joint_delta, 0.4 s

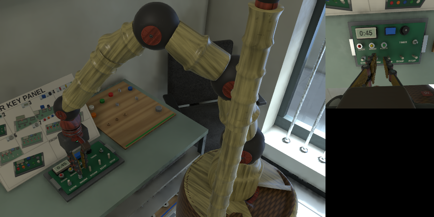R joints -32 16 34 92 0 38 32, 494 292 77, -1 0 -100, 0 -100 0, 21. Torso joints 178. Base. Camera -213 612 946, 53 -57 -63, -72 -70 2

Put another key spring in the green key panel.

R586487503514499497415505 B500500500
